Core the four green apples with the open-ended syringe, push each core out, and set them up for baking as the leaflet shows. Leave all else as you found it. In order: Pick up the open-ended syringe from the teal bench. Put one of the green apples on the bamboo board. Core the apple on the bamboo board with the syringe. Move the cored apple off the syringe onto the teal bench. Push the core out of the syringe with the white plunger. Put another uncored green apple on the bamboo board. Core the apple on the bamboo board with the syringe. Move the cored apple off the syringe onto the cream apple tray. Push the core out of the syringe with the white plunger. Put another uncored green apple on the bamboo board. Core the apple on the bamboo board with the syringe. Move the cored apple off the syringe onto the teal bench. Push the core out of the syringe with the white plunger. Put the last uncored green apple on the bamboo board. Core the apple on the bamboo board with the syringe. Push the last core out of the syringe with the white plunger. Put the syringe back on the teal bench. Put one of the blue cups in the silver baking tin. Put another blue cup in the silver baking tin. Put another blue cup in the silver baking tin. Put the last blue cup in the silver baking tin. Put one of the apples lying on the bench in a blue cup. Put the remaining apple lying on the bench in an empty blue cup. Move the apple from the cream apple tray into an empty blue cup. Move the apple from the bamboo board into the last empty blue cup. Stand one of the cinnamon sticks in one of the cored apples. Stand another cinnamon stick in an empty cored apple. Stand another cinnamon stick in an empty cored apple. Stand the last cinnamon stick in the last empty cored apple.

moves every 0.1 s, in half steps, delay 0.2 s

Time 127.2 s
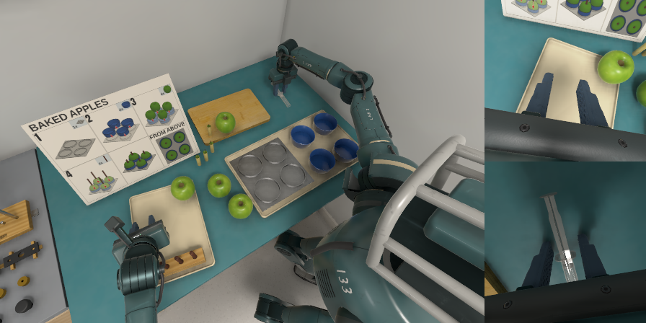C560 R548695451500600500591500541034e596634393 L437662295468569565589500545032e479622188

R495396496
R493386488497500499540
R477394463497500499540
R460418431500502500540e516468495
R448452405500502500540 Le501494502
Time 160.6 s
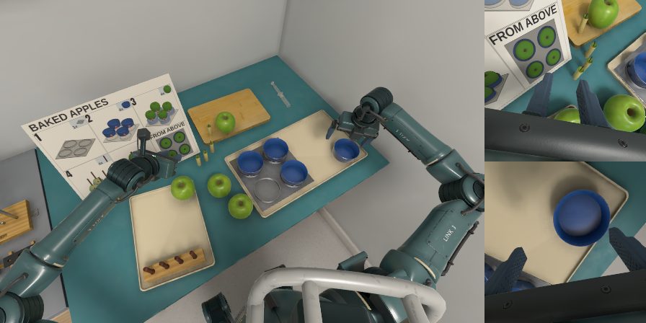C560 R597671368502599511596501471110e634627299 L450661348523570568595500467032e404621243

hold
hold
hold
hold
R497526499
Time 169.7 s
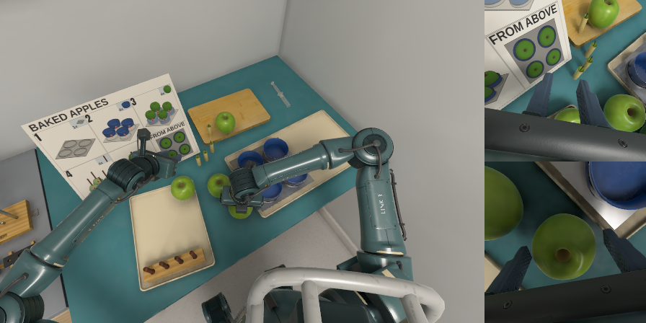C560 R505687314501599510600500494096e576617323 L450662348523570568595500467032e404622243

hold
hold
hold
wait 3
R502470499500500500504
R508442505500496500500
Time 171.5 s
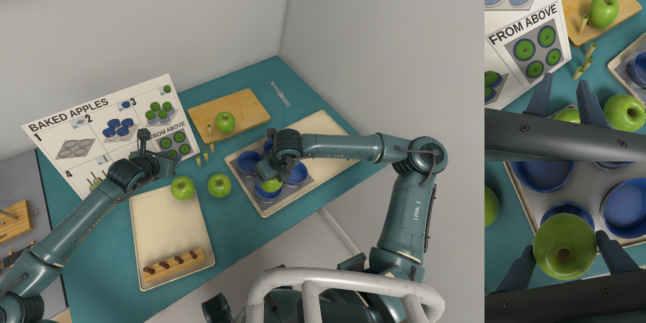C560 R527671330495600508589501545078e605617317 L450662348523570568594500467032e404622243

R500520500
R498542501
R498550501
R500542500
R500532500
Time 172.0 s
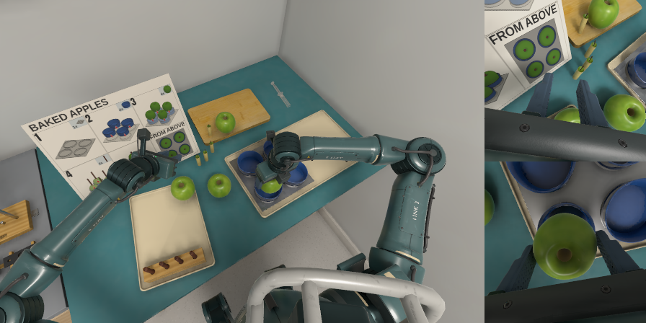C560 R527676331495600509589500545078e604619318 L450662348523570568595500467032e404622243

R500522500
R500512500
hold
hold
R500500500499500498516
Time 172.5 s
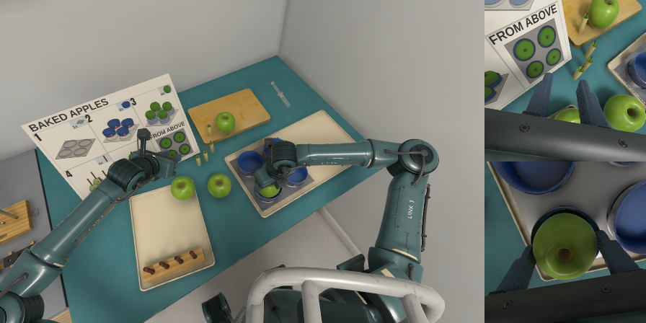C560 R527684331495600509589500545078e604623319 L450662348523570568595500467032e404622243

hold
hold
hold
hold
hold
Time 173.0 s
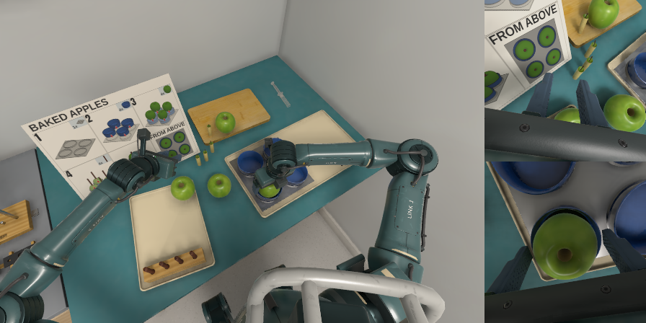C560 R527684331496600508589500545094e604623319 L450662348523570568595500467032e404622243

R499470498501498502500 L476488484494504501500
R493440500501496502500 L450476468489508505500
R462430503508480505503 L426464452485510507500
R429442504511462507500e453470508 L414460445481514507500
R406466504516450511500e442480512 L408456442479514508500
R394484504517444516500e439496516 L406454438480514510500
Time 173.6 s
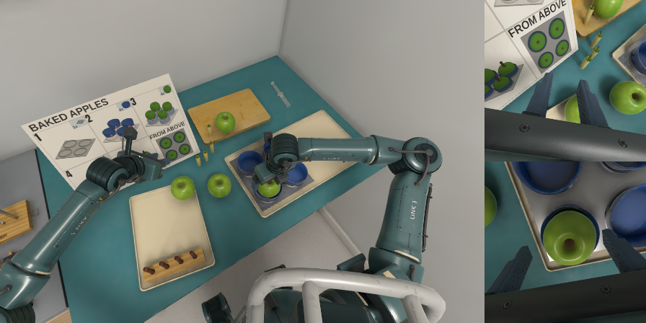C560 R524674331493599510586500551096e602619319 L441657341524575562593500463032e401621238

R393496505516442518500 L406452438480514510500
R396498503514446519500 L404456439480514510500
R414498501510456517500 L405456441481514512500
R437498501507466512500 L409456443481514512500
R468500501504482507500 L426464452485512509500
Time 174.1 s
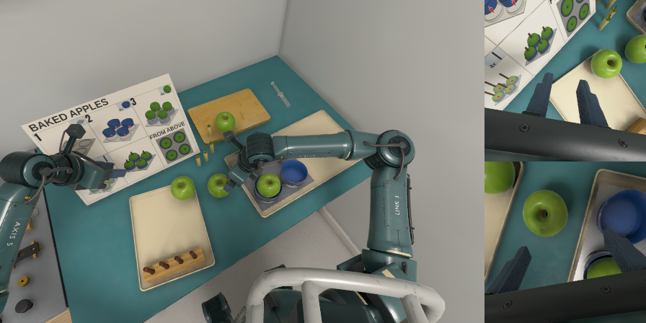C560 R497669331474595515551500586097e587618323 L416645325525586544587500451032e398619229

R488502500502494503500 L446474465489508509500
R498500501 L470486481493504507500
hold
hold
hold
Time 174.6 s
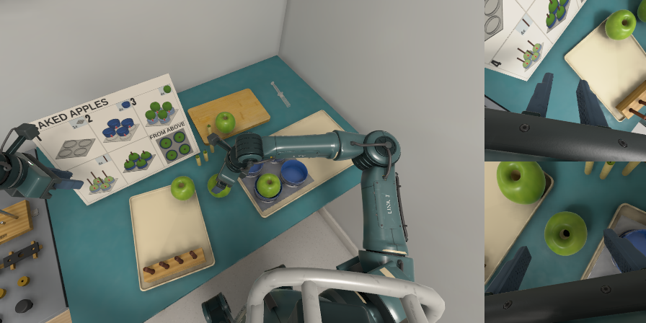C560 R489669331466593514537499593097e582620324 L399637314522592532582500443032e399615229

R493524500
R484550501497500499500 L500500500
R484560501
R491556501
R497552502
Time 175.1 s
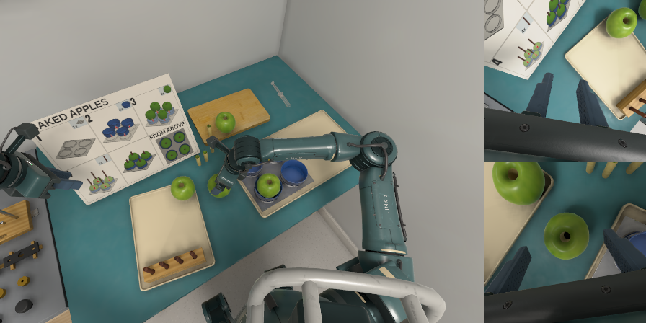C560 R487675332467593513537501593097e580624325 L399637314521593531582500443032e399615229

R497548502
R497530502
hold
R500500500
R502500499500500500474
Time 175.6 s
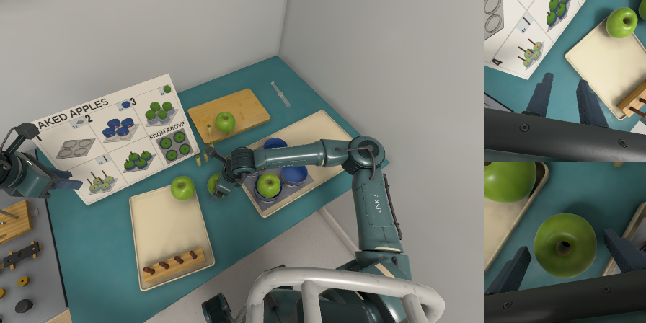C560 R485686332466593513537501593097e579629326 L399637314521593531582500443032e399615229

hold
hold
hold
hold
hold
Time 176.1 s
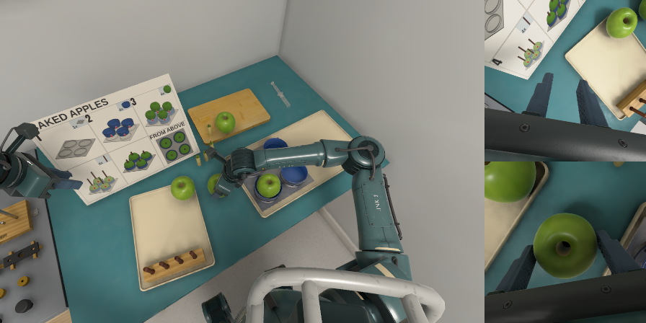C560 R485686332466593513537501593078e579629326 L399637314521593531582500443032e399615229

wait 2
R500472500e498480497
R503448505502500499500 Le502492499
R522442520503504501500
R545454538501508502500
R567466555500510500500
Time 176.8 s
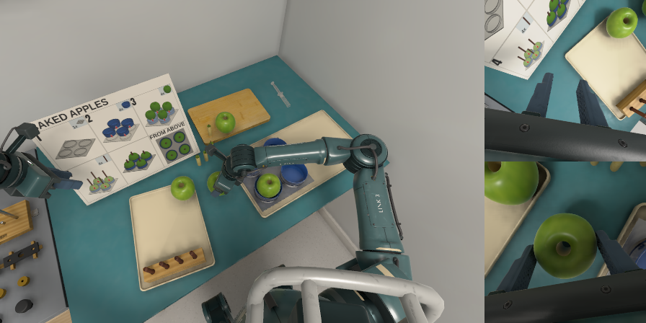C560 R486681332467593513537500593077e579625325 L399637314521593531582500443032e399615229

R578476565500512500500
R580482566500512500500
R577484563502510499500
R563486553502508499500
R546490537499508498500
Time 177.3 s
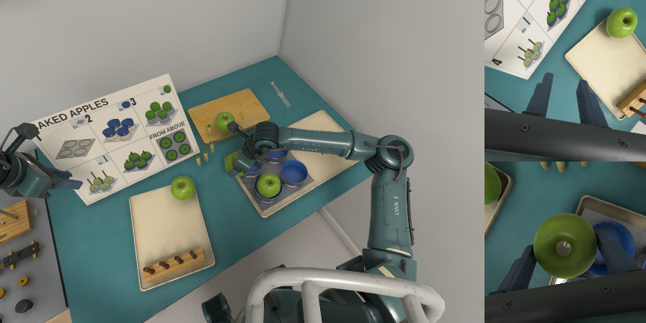C560 R502673346467593516545500589077e594624323 L399637314521593531582500443032e400614228

R526496519
hold
hold
hold
R499520498e500500500
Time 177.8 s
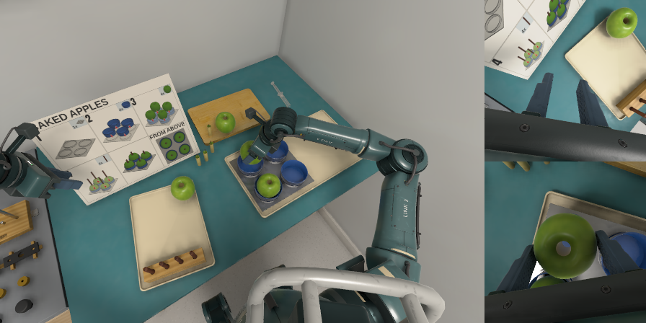C560 R512671355469593518550500587077e601625321 L399637314521593531582500443032e400614229

R499542498
R500550500
R502544499
R502532499503500501500
R502524499
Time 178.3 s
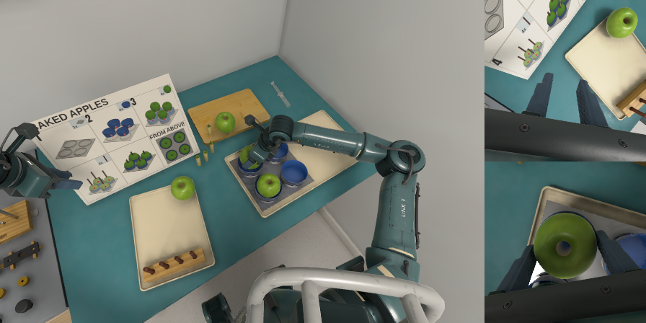C560 R512680355469593518550500587077e601628322 L399637314521593531582500443032e400614229

R500512500500500500500
hold
hold
R500502500500500500517
hold
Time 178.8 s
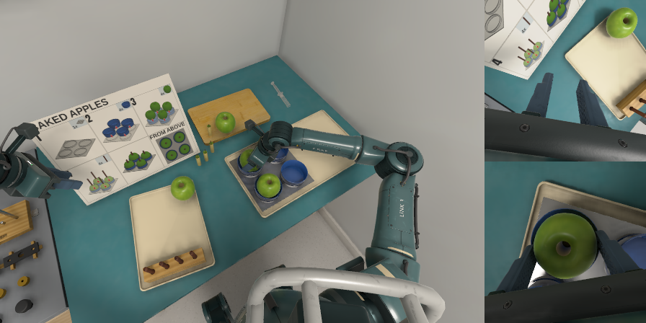C560 R512683355469593518550500587077e601629322 L399637314521593531582500443032e400614229

hold
hold
hold
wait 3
R497466499
R490434495
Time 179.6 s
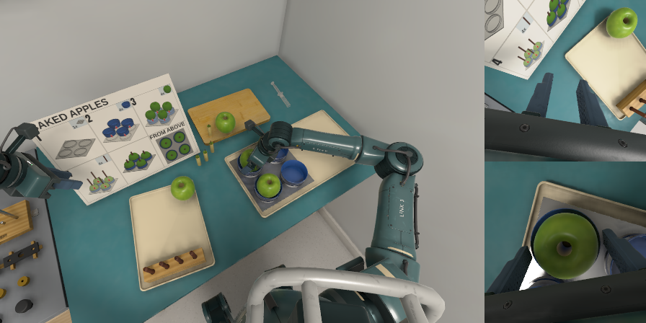C560 R512683355469593518550500587094e601630322 L399637314521593531582500443032e400614229

R454426479500498504500
R418444462501496506500
R394468450503494505500e426472513
R385486444504494507500e413476511
R383492443504494507500
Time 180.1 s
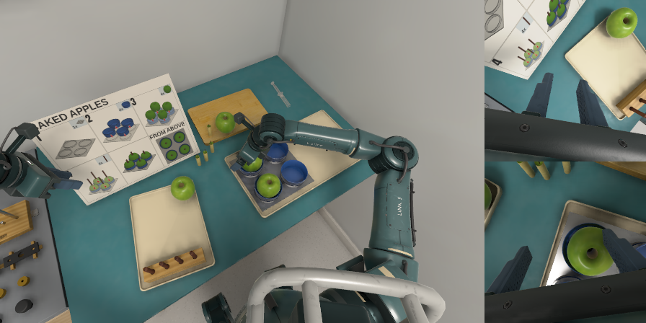C560 R501669349466592519548500588094e595624323 L399637314521593531582500443032e400614229

R383494443504494510500
R383494443504494510500
R388496444502494508500
R408496453501496506500
R432496467503498505500
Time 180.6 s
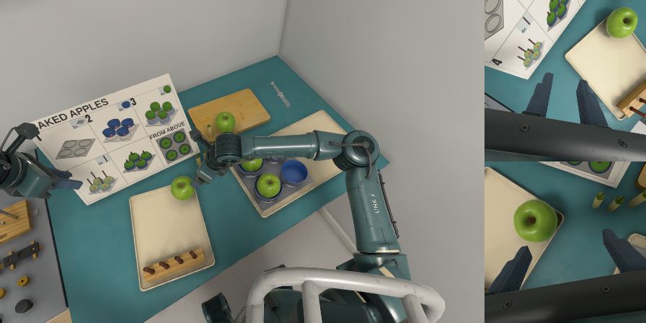C560 R470668334459589520543500590094e570620324 L399637314521593531582500443032e400614229

R463496483502498503500
R487498494
hold
hold
R494524506
R486550508
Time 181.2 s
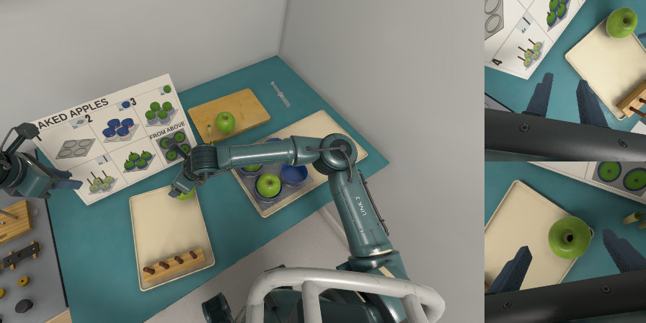C560 R458667328457588520542500591094e557620322 L399637314521593531582500443032e400614229

R486562508
R491556505
R495554503
R496548500e494518501
R498530501e496508500
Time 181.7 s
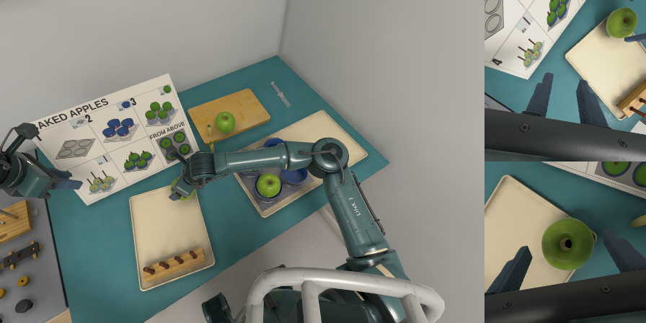C560 R455678329457588520542500591094e554626322 L399637314521593531582500443032e400614229

hold
hold
R500500500500500500476
hold
hold
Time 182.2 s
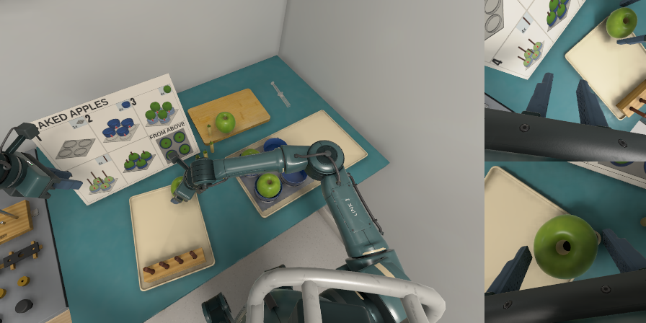C560 R455685329456588520542500591094e553629323 L399637314521593531582500443032e400614228

hold
hold
hold
hold
R500500500500500500504
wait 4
R500470500
R500438500
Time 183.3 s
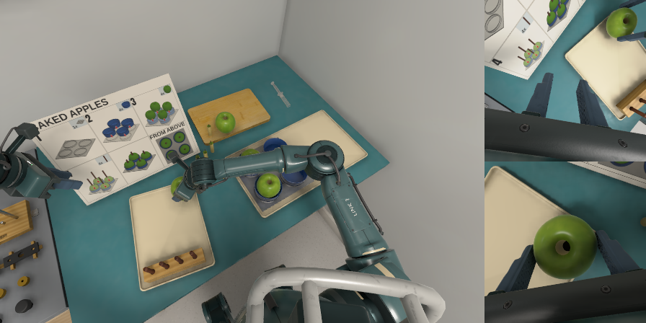C560 R455685329456588520542500591078e553629323 L399637314521593531582500443032e400614228

R504416502
R510414505
R528418515
R550430523
R577454537
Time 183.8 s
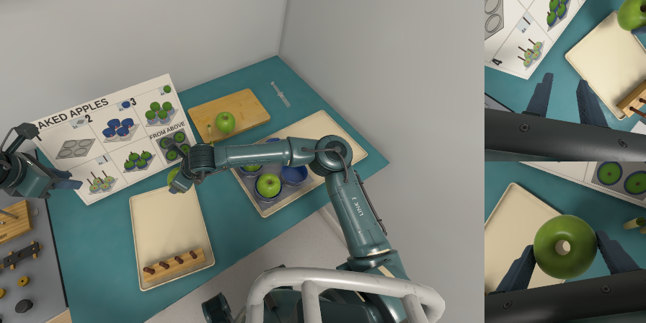C560 R456668330457588520541500591078e555622322 L399637314521593531582500443032e400614228

R599476550
R609492555
R612500553500498500500e606510500
R611502551
R610500552
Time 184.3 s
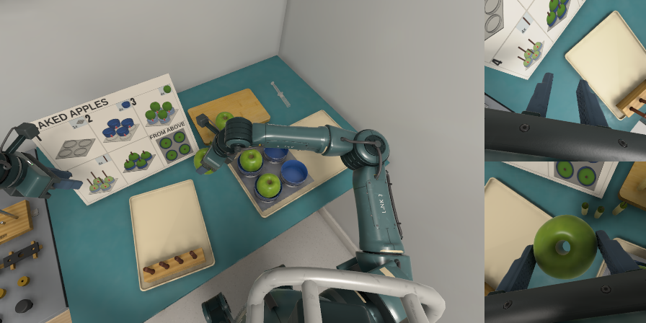C560 R480659342456588520541500591078e575619324 L399637314521593531582500443032e399614228

R611500554
R612500553
R611500551502500499500
R611500551
R609502550e564512470
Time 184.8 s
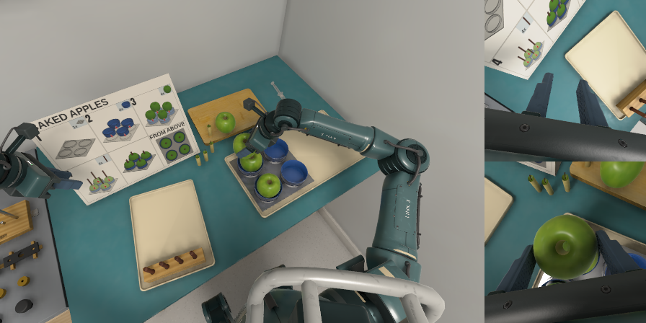C560 R512659357456587519540500592078e605625319 L399637314521593531582500443032e400614229

R603504549e555508471
R580518538
R553536526
R526550512
R509550504
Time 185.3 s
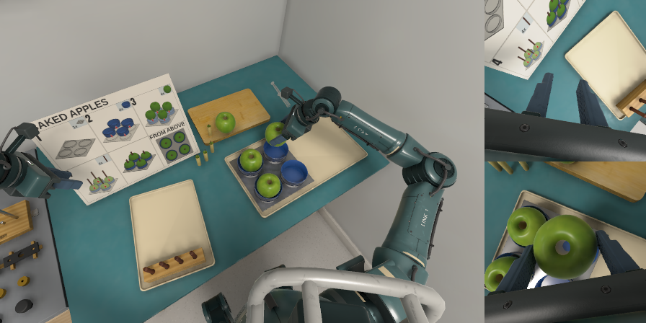C560 R534662368455587519540500592078e617628314 L399637314521593531582500443032e400614229

R502532499
hold
hold
hold
R497522499
R494542499
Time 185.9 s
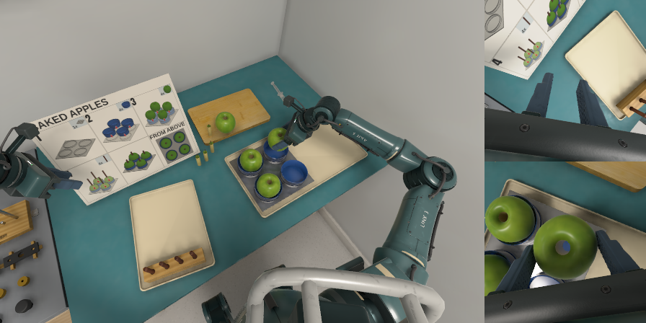C560 R536670369456587519540500592078e619632313 L399637314521593531582500443032e400614229

R496550498
R500542500
R502532499
R502522499
R500512500
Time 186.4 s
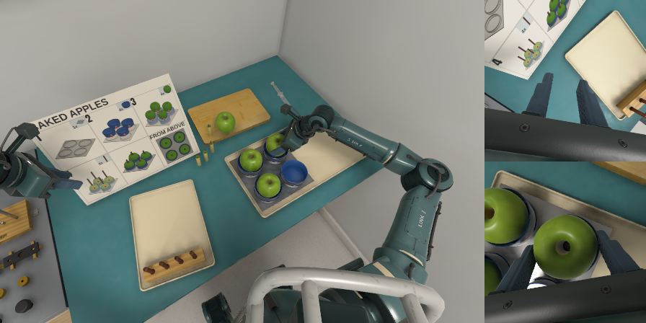C560 R535680369455587519540500592078e620636313 L399637314521593531582500443032e400614229

R500504500
hold
hold
R500504500501500497516
hold
R500504500500500500500
